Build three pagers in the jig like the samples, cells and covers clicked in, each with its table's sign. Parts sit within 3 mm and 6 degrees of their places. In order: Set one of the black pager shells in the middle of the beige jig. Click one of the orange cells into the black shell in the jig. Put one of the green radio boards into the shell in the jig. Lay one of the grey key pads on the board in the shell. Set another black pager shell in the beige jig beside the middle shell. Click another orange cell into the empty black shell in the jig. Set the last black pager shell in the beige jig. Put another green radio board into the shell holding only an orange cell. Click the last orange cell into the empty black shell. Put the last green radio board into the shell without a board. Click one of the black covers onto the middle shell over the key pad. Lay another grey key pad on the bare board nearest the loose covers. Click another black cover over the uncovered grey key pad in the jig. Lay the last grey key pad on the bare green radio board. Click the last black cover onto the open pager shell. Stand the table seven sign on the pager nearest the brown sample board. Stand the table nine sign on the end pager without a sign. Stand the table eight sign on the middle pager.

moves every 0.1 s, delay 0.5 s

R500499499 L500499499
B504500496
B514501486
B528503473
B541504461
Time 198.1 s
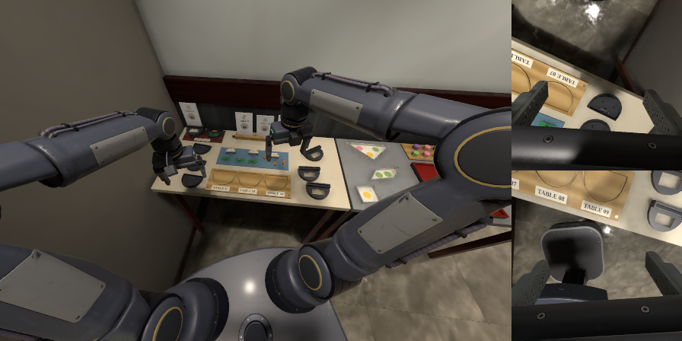C553 R524611347500600500597500526110e566538282 L439626334500600500403500474110e419540264

B551504451
B557504445
B561503441
B559503442
B555503446
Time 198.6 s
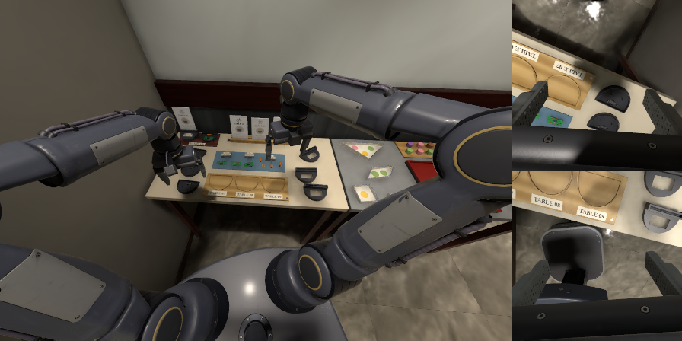C553 R524610347500600500597500526110e566538283 L439626335500600500403500474110e419540262

B549504452
B538503464
B525502475
B512501487
hold
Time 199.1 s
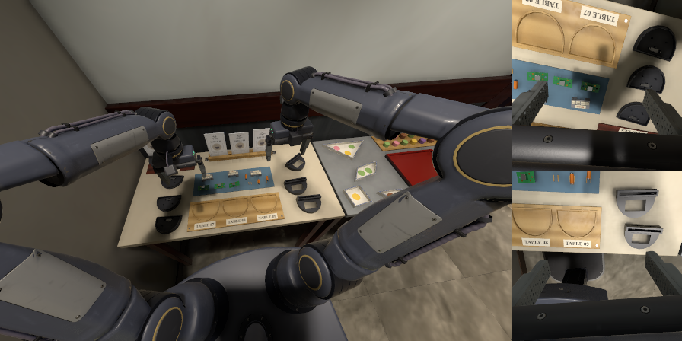C553 R524610347500600500597500526110e567538282 L439626334500600500403500474110e419540264

hold
hold
hold
hold
hold
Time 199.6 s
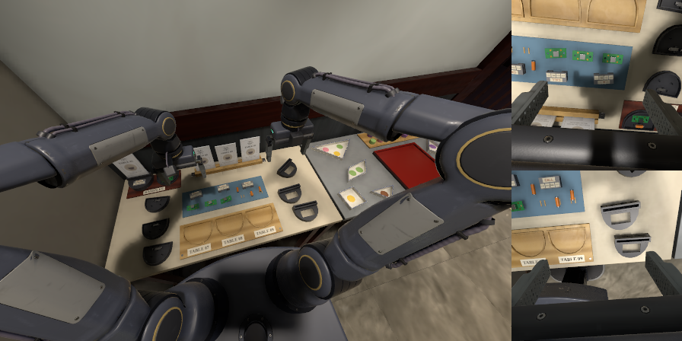C553 R524610346500600500597500526110e567538281 L439626334500600500403500474110e419540263

hold
L493507495500507500478
L485515491500515500500
L476524487500523500500
L470530484500529500500
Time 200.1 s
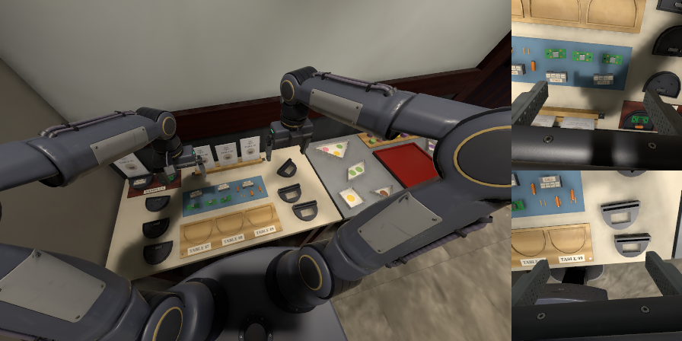C553 R524611347500600500597500526110e566538282 L439626334500600500403500474110e419540264

L464536481500534500500
L463537480501536500500
L462538479501537500500
L462539479500537500500
L461540479500538501500
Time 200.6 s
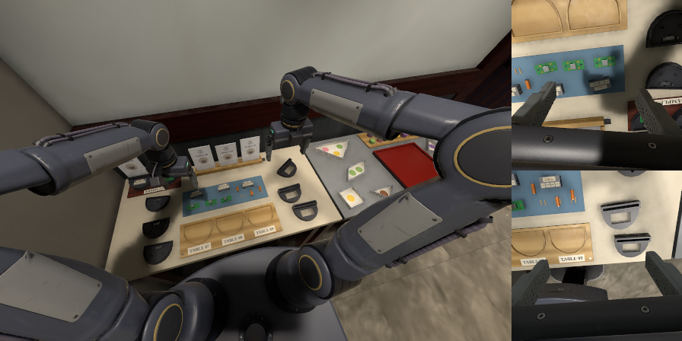C553 R524611347500600500597500526110e566538282 L431635330500600500400500501088e417540263

L462538480500538501500
L466535481500535500500
L469532483500531500500
L476524487501524501500
L484516491501517501500
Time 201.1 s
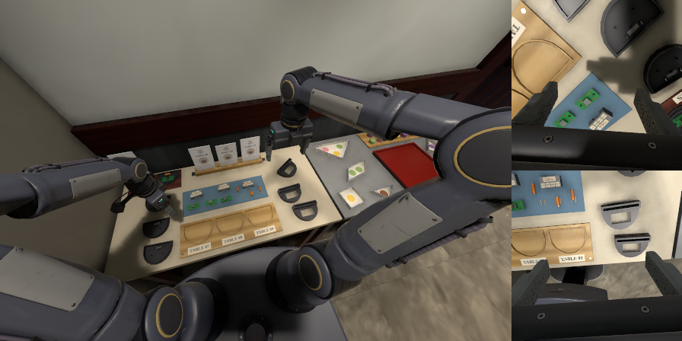C553 R524610347500600500597500526110e567538283 L410656320500600500423500564088e408544262

L492508494500509500500
hold
hold
hold
hold
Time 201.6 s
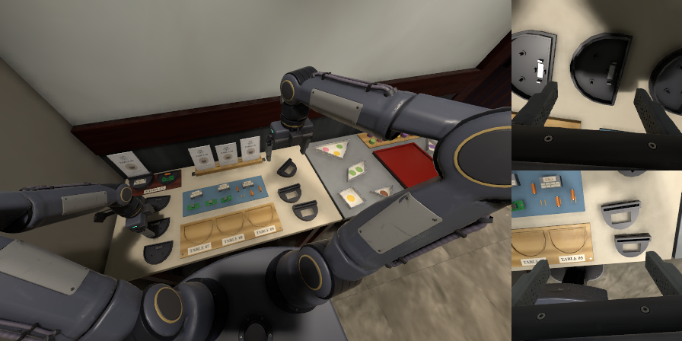C553 R524610347500600500597500526110e567538282 L394673312500600500469500595088e397551264

hold
hold
L501498499
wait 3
L501511500
L501522500500501500500
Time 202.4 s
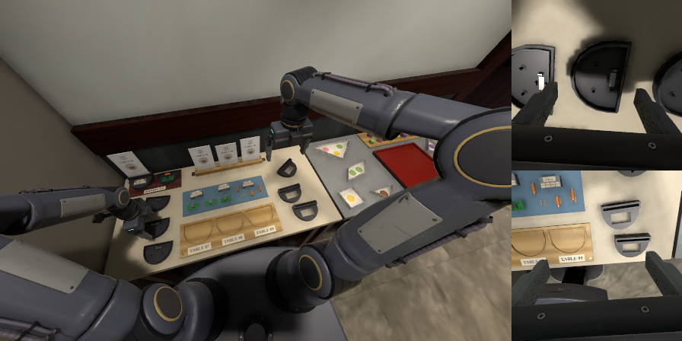C553 R524610347500600500597500526110e567538282 L393674311500600500474500597088e396552264

L500523500
L500519500
L500511500
hold
hold
hold
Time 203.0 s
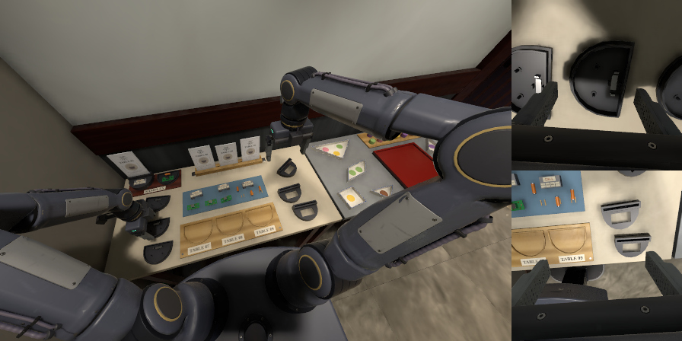C553 R524611347500600500597500526110e567538283 L393680311501600500475500597088e393556270

L501499499500500501477
hold
L500499499
hold
hold
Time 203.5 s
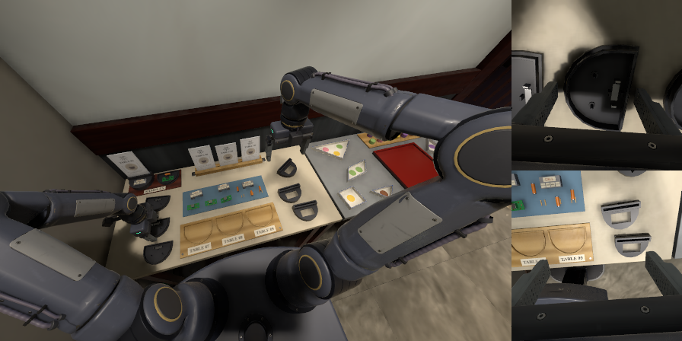C553 R524610347500600500597500526110e567538282 L393685311500600500475500597088e393558272

hold
L501499499500500500494
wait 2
R498509501500493500460 L500495500
R494520503500486500460 L502490500
R490532506500478500460 L510486500
R488541508500472500500 L522484500
R487548509500467500460 L540487502
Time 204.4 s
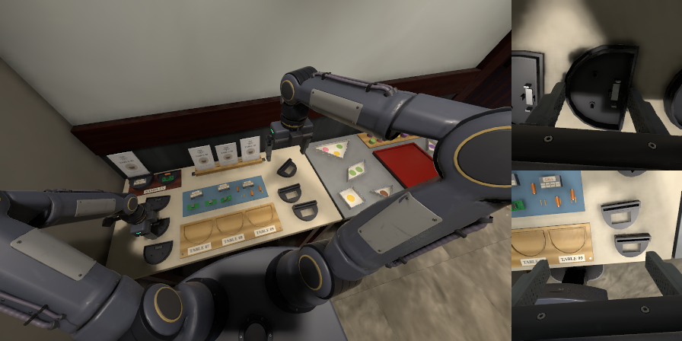C553 R524610347500600500597500526110e567538282 L393684311500600500475500597070e393558272

R485552510501464501460 L555493502
R484554511501463501466 L563497503
R485552510501463500500 L564499503500500499500
R484553510500462500500 L566499502
R484552510500464500500 L565499502
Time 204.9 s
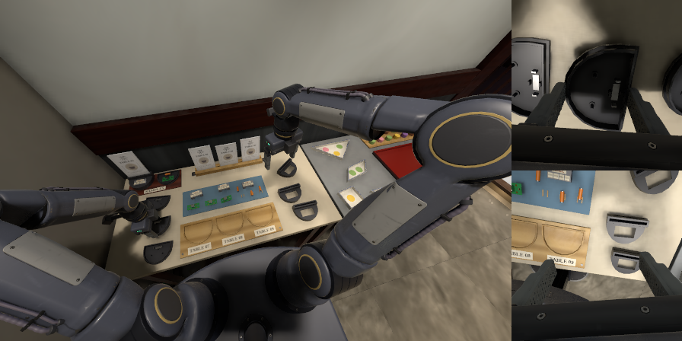C553 R520624350500600499584500554089e564540291 L398679311500600500475500597070e396554270

R485548509501467501500 L565498503
R487542508501470501500 L564498503
R491532506501477500500 L562498502
R494521504501485500500 L555499502
R496510501501492500500 L542499501
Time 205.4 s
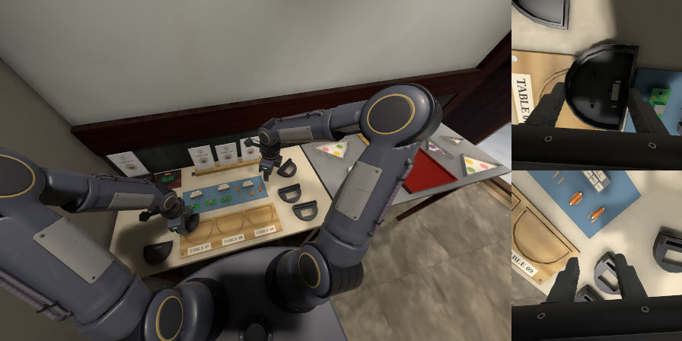C553 R511653356500600499529500596040e558549313 L430677313500600500475500597070e411550280

L529499500
R500499499500500500500 L514499500
L504499500
hold
hold
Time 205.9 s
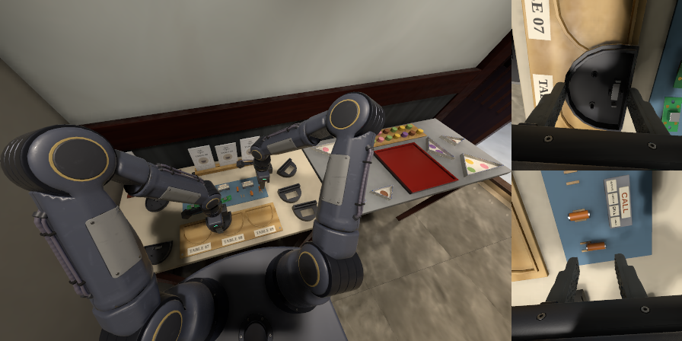C553 R504674360500600500480500598040e552561328 L464677314500600500475500597070e432550290

hold
hold
hold
R500498499 L499500499
hold
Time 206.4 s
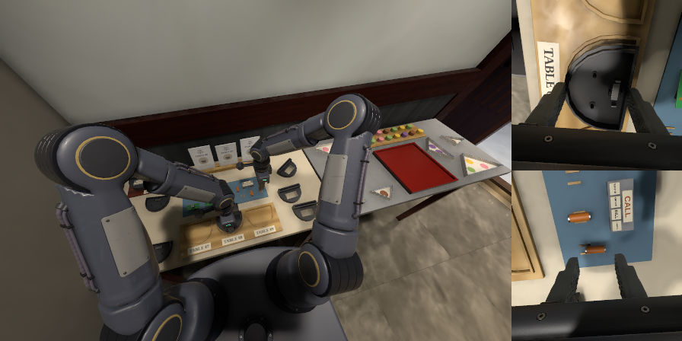C553 R504675360500600500477500597040e552562329 L472677315500600500475500597070e437551292

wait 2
R500509498500501500500 L500506499
R500519497 L500512499
R500521498 L500512499
R500517499 L500509499
R501509499 L500506498
L500504499
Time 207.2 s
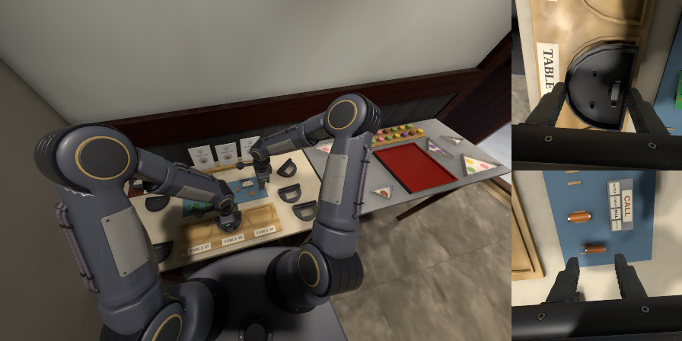C553 R504675360500600500478500597040e551562330 L472677315500600500475500597070e438552293

L500502499
hold
hold
L500500499
hold
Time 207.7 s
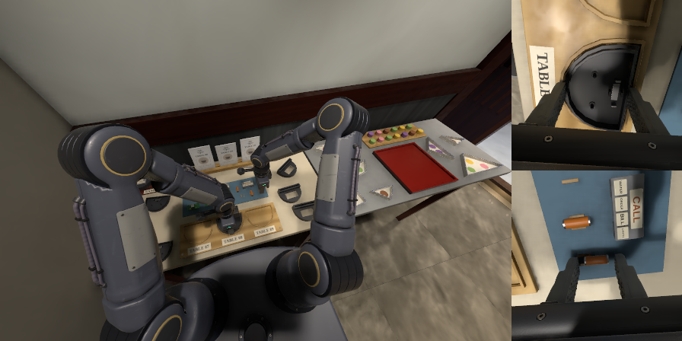C553 R505684359500600500478500598040e549566333 L472682315500600500475500597070e441554296

hold
hold
R500499499500501500460 L499500499500500500514
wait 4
L500499499
hold
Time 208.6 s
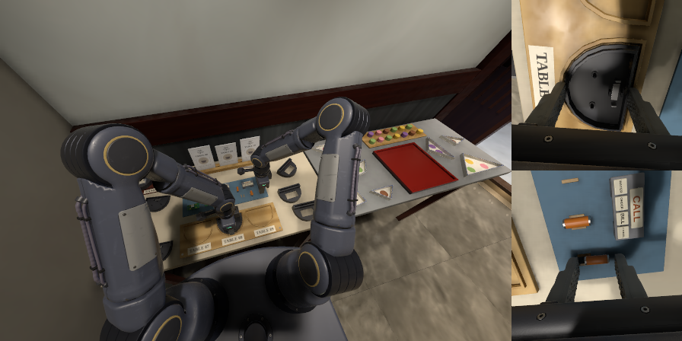C553 R505684359500600500479500598040e549566333 L472683315500600500475500597070e441554296

hold
R499495499 L500496499
R499490498 L499492500
R496484494501504500500 L493487502
R492482489501511500500 L485485506
R483487480500521500500 L472488511
R475494472499530500500 L462494516
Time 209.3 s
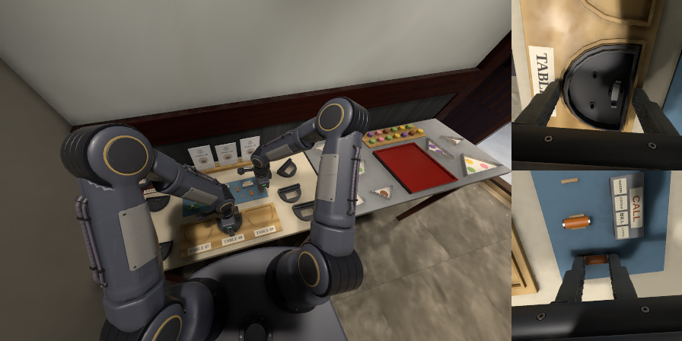C553 R505683359500600500479500598027e549566333 L472682315500600500475500597084e441554296

R471498467499535500500 L457496518
R471498465500537500500 L457496519
R470498463500539500500 L456496519
R471499465500538500500 L458496518
R471499464500539500500 L459496518
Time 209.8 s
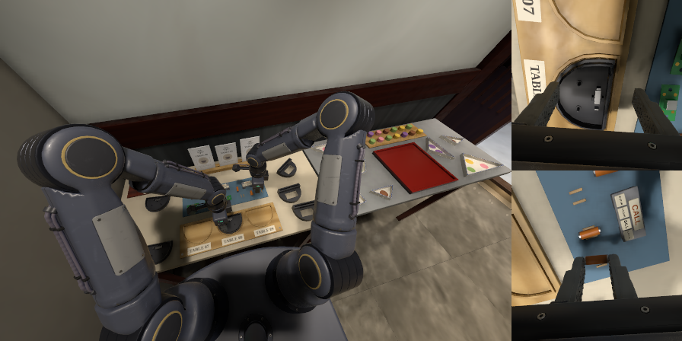C553 R499677353500600500503500600027e546560328 L463676319500600500475500597084e432552292

R472498466500537500500 L463496517
R474499468500534501500 L471496513
R478500472500530501500 L480497509
R484503480500522500500 L490498505
R491505488499513500500
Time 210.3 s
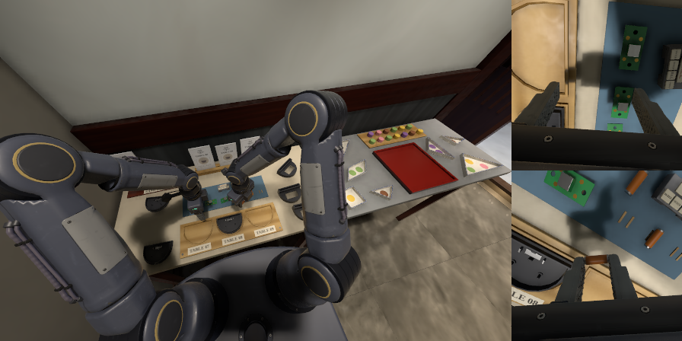C553 R483676334500600500567500574027e528554320 L439675330500600500475500597084e416554288

R496504494500507501500
hold
hold
hold
hold
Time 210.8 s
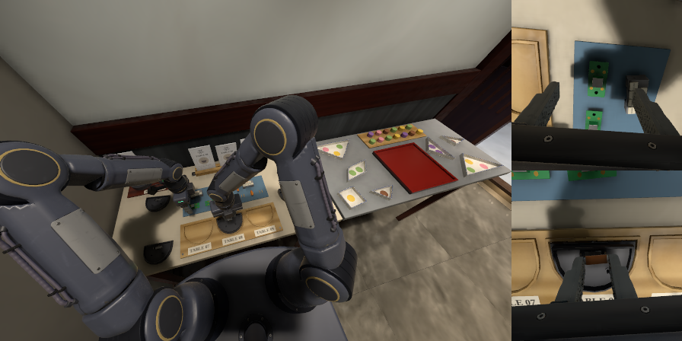C553 R471677320501600500596499529027e511551309 L427673335500600500475500597084e409556287

hold
hold
L502499499
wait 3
R501501499 L501501500500500500460
R501503499500501500500 L501503500500500500460
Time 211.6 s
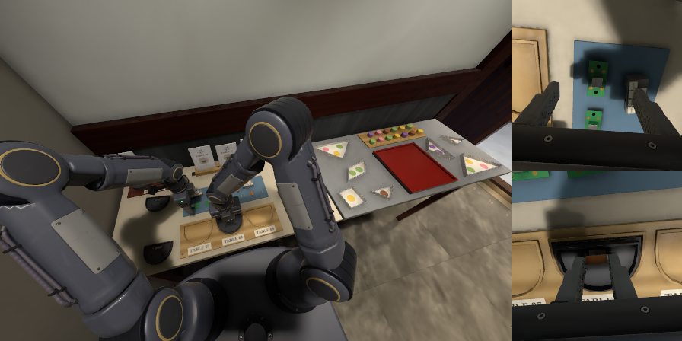C553 R470678319500600500597500526027e509551308 L428673335500600500475500597084e409556287

R501505499 L500504499500500500460
R501507499 L500504499
R501508499 L501504499500500500460
R501507499 L501504500501500500468
R500507499 L501504500
R500509499 L501504499
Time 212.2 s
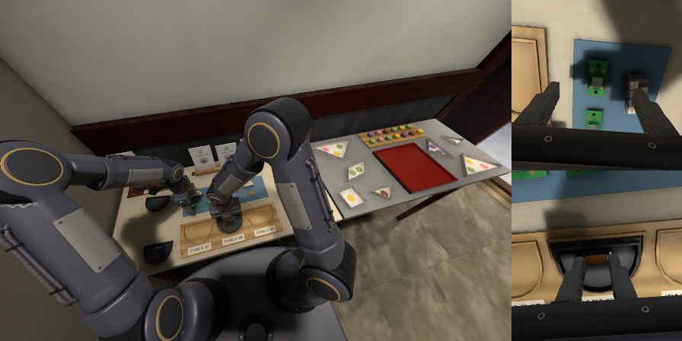C553 R471679319500600500597500525027e508552308 L428674336500600500475500597080e409557287

R501507499 L501503499
R501506499 L501503500
R501503499 L500504500500499501500
R501500499 L500505500
R501499499 L501507499500500500500
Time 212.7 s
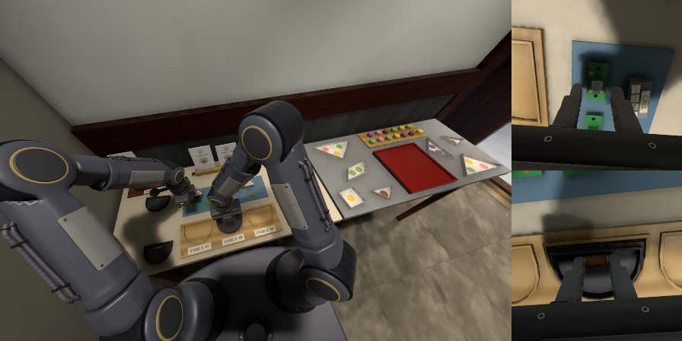C553 R471682319500600501597500525027e506554309 L428677336500600501475500597026e409558289

L501509499
L500506499
hold
hold
hold
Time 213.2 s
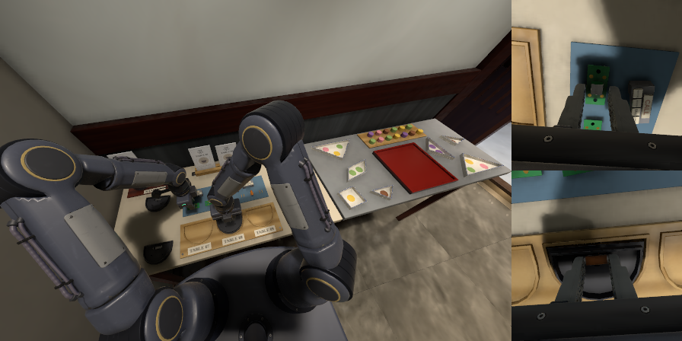C553 R471682319500600500597500525027e506554309 L428680336500600500474500597026e409559291

R500499499500500500510 L501499499500500500484
R500499499500500500507
hold
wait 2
L501500499500500500496
hold
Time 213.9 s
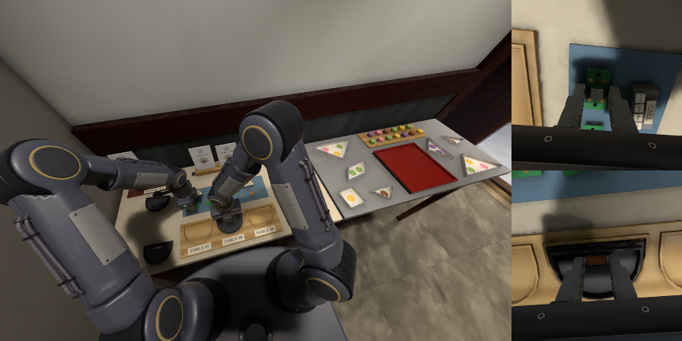C553 R471682319500600500597500525027e506554309 L428682335500600500474500597026e409560292

hold
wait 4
R501500500
hold
hold
hold
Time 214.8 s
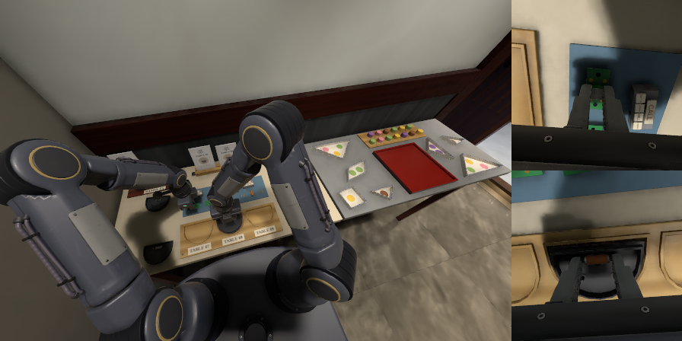C553 R471682319500600500597500525034e506554309 L428682335500600500474500597013e409560292

R501495499500500500510
R502491500500499500500
R504489505500494500500
R506489512500487500500 L501499500
R509491523500478500500 L501495500
R513495531500469500500 L502491499
R515497535500465500500 L509487495
R516498537500462500500 L518484491
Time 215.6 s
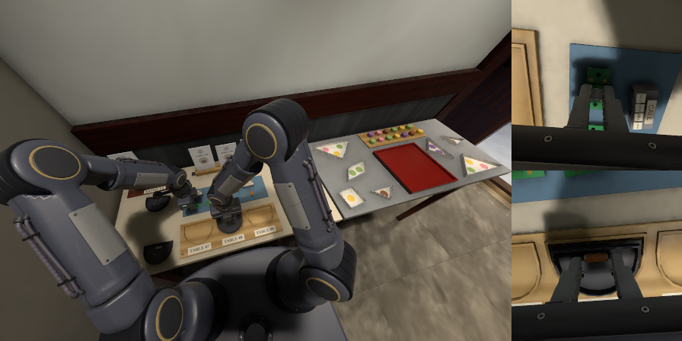C553 R471679320500600500596500529034e509552309 L428682335500600500474500597013e409560292

R516497537500461500500 L530489485
R516497537500462500500 L539495481
R516497538501462500500 L544498478
R516497537501462500500 L544499477
R514497534500465500500 L544500477
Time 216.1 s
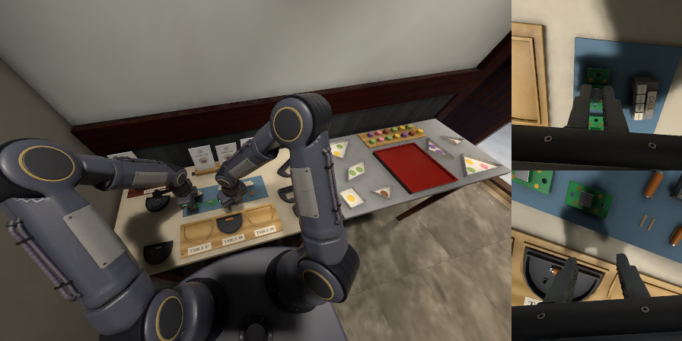C553 R478676337500600500565500576044e524555321 L432677334500600500474500597013e411557289

R512498530500469500500 L544500478
R509498522501477500500 L541499479
R506498515501484500500e510509507 L538500481500501500500
R503499507500492500500 L528503485
R501500502500497500500 L518505490
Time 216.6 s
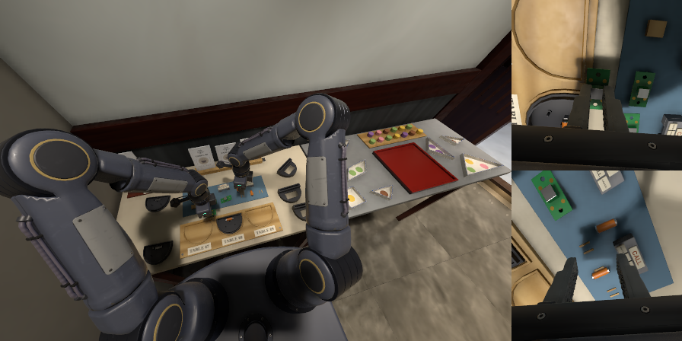C553 R485674356500600500506500600044e535561329 L452676323500600500474499597013e421553290

L508504495
hold
L499500500500500499500
hold
L500499499
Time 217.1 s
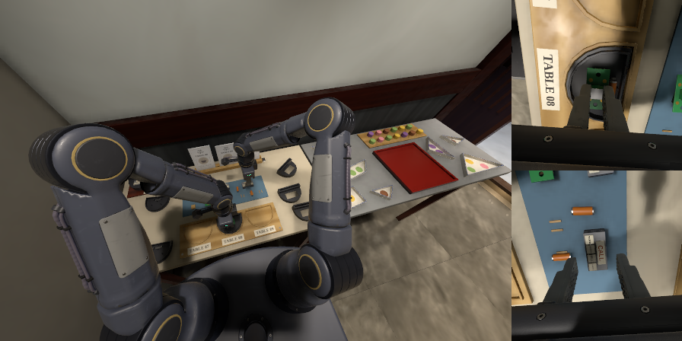C553 R489674365500600500475500597044e542567334 L471677314499600500475499597013e438551292

hold
hold
R499499499
hold
R499499498
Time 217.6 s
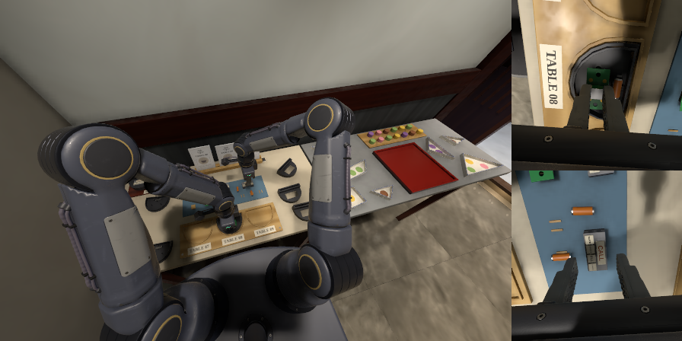C553 R489674365500600500475500597044e542567334 L472678314500600500475500597013e439551292

hold
R500499499
hold
R500504499 L500501499
R501513499 L499502499500501500500
R501519499 L499503500
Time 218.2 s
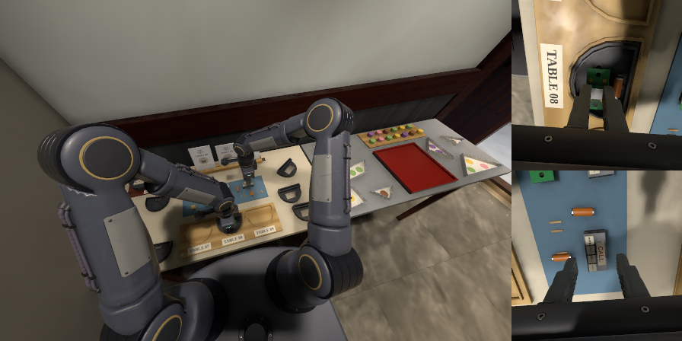C553 R489674365500600500475500597044e542567334 L472678313500600500475500597013e439551292

R500519499 L500505499
R500513499 L500506499
L500506499
R500500499 L500504499
L500503499
